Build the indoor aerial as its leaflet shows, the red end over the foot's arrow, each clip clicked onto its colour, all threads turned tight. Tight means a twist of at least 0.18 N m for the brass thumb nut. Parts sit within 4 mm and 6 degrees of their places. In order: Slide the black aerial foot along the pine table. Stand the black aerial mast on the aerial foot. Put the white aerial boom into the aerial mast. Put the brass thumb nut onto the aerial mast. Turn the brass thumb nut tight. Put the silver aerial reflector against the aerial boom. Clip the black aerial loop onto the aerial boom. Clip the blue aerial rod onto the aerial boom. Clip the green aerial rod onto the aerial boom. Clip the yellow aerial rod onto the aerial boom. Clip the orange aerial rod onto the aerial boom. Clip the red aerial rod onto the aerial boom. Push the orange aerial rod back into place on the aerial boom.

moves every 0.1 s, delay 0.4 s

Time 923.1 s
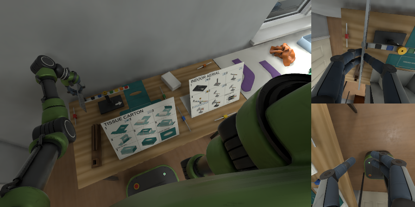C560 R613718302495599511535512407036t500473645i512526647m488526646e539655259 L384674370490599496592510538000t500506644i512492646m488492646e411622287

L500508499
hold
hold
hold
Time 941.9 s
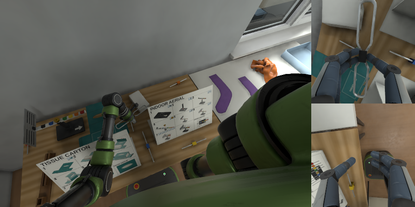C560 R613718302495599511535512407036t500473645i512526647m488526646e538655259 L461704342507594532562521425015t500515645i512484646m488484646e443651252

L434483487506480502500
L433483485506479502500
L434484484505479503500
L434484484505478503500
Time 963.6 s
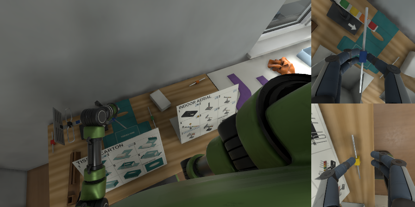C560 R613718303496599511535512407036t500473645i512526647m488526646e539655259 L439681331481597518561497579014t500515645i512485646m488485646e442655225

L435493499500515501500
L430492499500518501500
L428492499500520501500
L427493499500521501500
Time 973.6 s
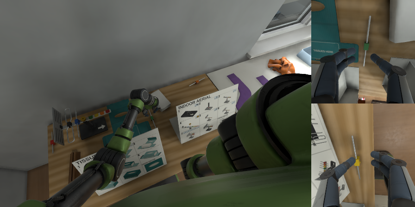C560 R612718302495599511535512407036t500473645i512526647m488526646e538655259 L492711352492600497594508533035t500526645i512475647m488474647e455644266

hold
hold
hold
hold
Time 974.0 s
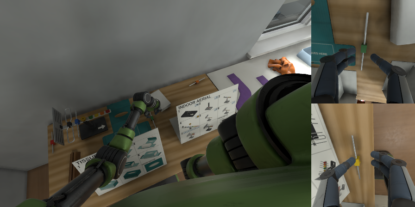C560 R613718302495599511535512407036t500473645i512526647m488526646e538655259 L494717352492600498594508533035t500526645i512475647m488474647e456643267

L499499498
hold
hold
L499500499
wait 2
L499507499
L499516499
L499524498499501500500
L499528498t500497500i500503500m500504500
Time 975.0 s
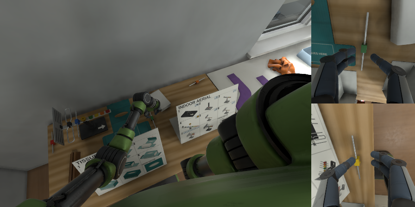C560 R613718302495599511535512407036t500473645i512526647m488526646e538655259 L493717352492600498594508533035t500526645i512475647m488474647e456643267

L498525498t500497499i500503499m500503499
L498520498t500497500i500503500m500503500
L499511499t500498499m500502499
Lt500499500m500501500
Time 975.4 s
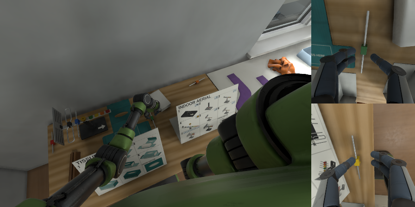C560 R613718302495599511535512407036t500473645i512526647m488526646e538655259 L493720352492600497594508533035t500526645i512475647m488474647e456642268

hold
Lt500498501i500504500m500503501
Lt500497501i500505500m500504501
Lt500496500i500505500m500505500
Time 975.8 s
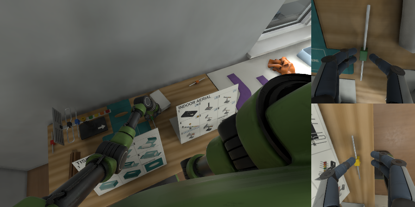C560 R613718302495599511535512407036t500473645i512526647m488526646e538655259 L493728352492600496594509532029t500523645i512477646m488478646e457640271

Lt500495500i500505500m500506500
Lt500495500i500504500
Lt500497499i500502499m500503499
Lt500495498i500504498m500504498
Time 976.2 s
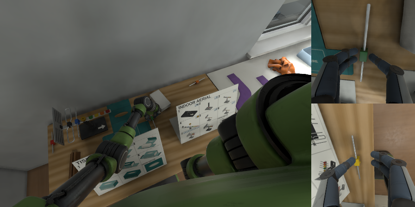C560 R613718302495599511535512407036t500473645i512526647m488526646e538655259 L493729352492600497594509532024t500521646i512481647m488480647e457640271

Lt500492496i500507497m500507497
L499498499t500492497i500506498m500506498
L500492499i500506498m500506498
L500485499
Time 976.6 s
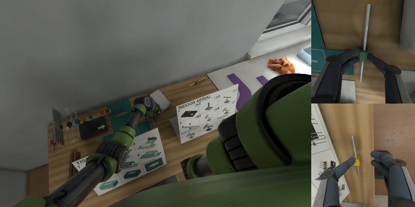C560 R613718302495599511535512407036t500473645i512526647m488526646e538655259 L493729352492600497594509532016t500517646i512484647m488484647e457640271

L501482499
L500483499
L500488499
hold
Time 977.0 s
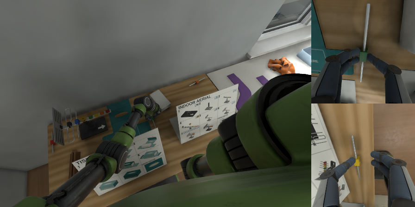C560 R613718302495599511535512407036t500473645i512526647m488526646e538655259 L493728352492600497594509532014t500516645i512485646m488485646e457640271

hold
hold
L500499499
hold
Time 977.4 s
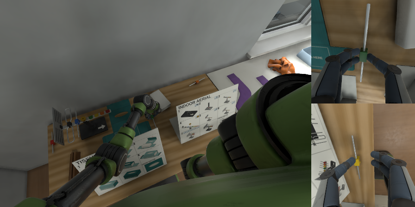C560 R613718302495599511535512407036t500473645i512526647m488526646e538655259 L493723352492600497594509532014t500516645i512485646m488485646e456641269

hold
L496486499
L490474498
L475463496
L462460493500499500500
L450462491
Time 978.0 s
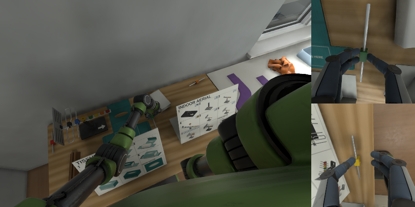C560 R613718302495599511535512407036t500473645i512526647m488526646e538655259 L493723352492600497594509532014t500516645i512485646m488485646e456641269

L443466490500499500500
L439470489500499500500
L438472489500499500500
L438473489500498500500
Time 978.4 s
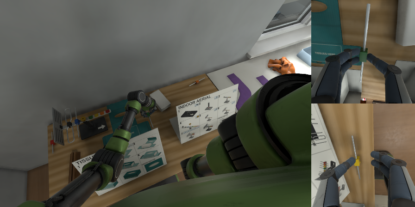C560 R612718302495599511535512407036t500473645i512526647m488526646e538655259 L485711351492600497594508532014t500516645i512485646m488485646e453644264

L438474489
L438474489
L438474489500499500500
L437474490
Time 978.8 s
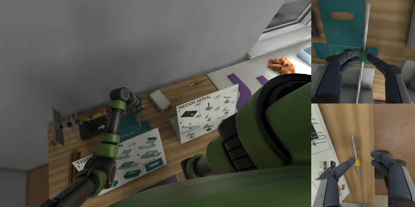C560 R613718302495599511535512407036t500473645i512526647m488526646e538655259 L468703349493600497594508533014t500516645i512485646m488485646e446648258

L437474489500499500500
L438473490
L438474489500499500500
L438474490500498500500
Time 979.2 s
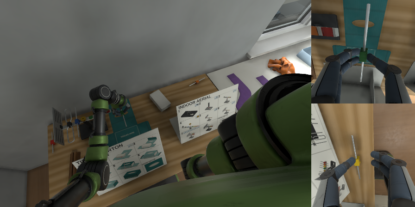C560 R613718302495599511535512407036t500473645i512526647m488526646e538655259 L445693345493600498593507535014t500516645i512485646m488485646e440649255

L437477489
L437485489
L440495490
L456511492
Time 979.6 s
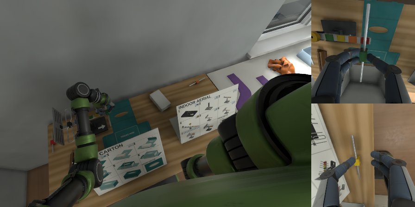C560 R613718302495599511535512407036t500473645i512526647m488526646e538655259 L425685343494600498593506536014t500516645i512485646m488485646e434649256

L474522495
L490522497
L497515498
hold
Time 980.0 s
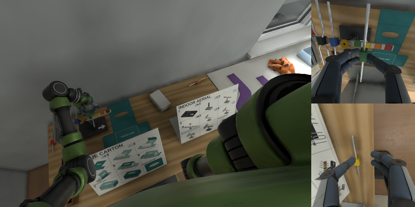C560 R613718302495599511535512407036t500473645i512526647m488526646e538655259 L404680340494600498593506537014t500516645i512485646m488485646e426647258

hold
hold
hold
hold
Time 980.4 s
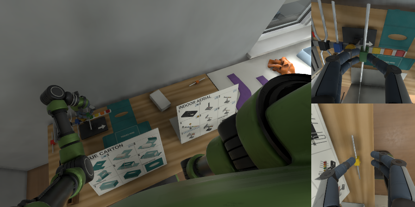C560 R613718302495599511535512407036t500473645i512526647m488526646e539655259 L400687339494600497593507537014t500516645i512485646m488485646e424646258

hold
hold
L501499499
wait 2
L500504500
L501509501
L501512500
L501512500
L500509499
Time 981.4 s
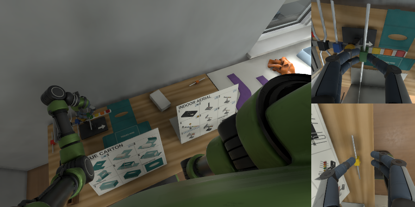C560 R613718302495599511535512407036t500473645i512526647m488526646e538655259 L400687339494600497593507537014t500516645i512485646m488485646e425647258

hold
L500502499
hold
L500500499
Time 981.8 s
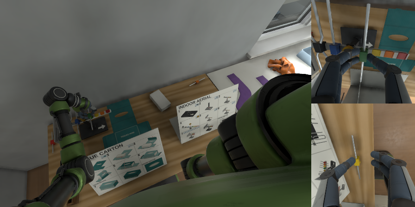C560 R613718302495599511535512407036t500473645i512526647m488526646e538655259 L400690339494600497593507537014t500516645i512485646m488485646e425647257

hold
hold
hold
L499499498t500495499i500505499m500505499
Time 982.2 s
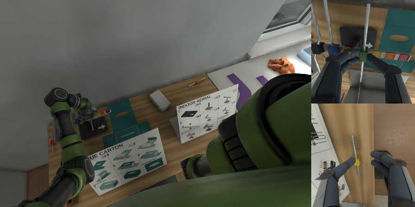C560 R613718302495599511535512407036t500473645i512526647m488526646e538655259 L400692340494600498593507537014t500516645i512485646m488485646e425647257

Lt500498500i500502500m500502500
Lt500501500i500499500m500499500
Lt500502500i500498500m500498500
Lt500502499i500497499m500497499
hold
Lt500501500i500498500m500497500
Lt500501501i500498501
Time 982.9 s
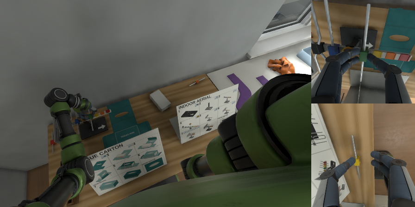C560 R613718302495599511535512407036t500473645i512526647m488526646e538655259 L400692339494600498593507537016t500517645i512484647m488485647e425647257

L500499499t500502501
L500494499501500497500
L501489500503499493500
L505487502504499490500
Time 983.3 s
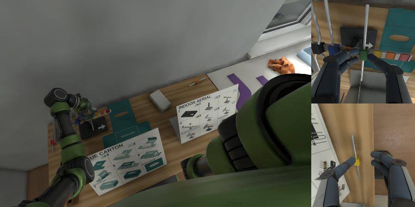C560 R613718302495599511535512407036t500473645i512526647m488526646e538655259 L400692339494600498593507537021t500519645i512481646m488481646e425647257

L509489503505499490500
L511495504504500492500
L511501504502500496500
L510504503
L508504503
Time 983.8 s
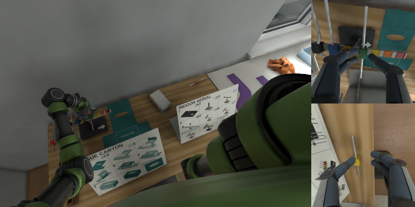C560 R613718302495599511535512407036t500473645i512526647m488526646e538655259 L401690340500600500593500538023t500521645i512481647m488481646e424647257

L506503502
L505502501
L503504500i500499500m500499500
L500506499
